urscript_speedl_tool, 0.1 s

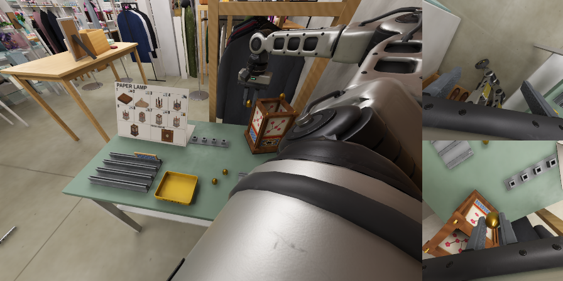R 158 300 524, 1 100 1, -91 0 41, 24. L -410 243 -259, 0 100 0, -20 0 98, 110. Base. Head -50 45. Camera 574, 0 71 71, 100 0 0

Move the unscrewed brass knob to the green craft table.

speedl(in_tool([0.203, -0.001, 0.184, -0.01, 0.01, 1.45]), a=5) # right
rq_move(255) # right
speedl(in_tool([0.000, 0.000, 0.000, 0.00, 0.00, 0.00]), a=5) # left
rq_move(0) # left
set_base([0.000, 0.000, 0.00])
set_head([0.00, 0.00])
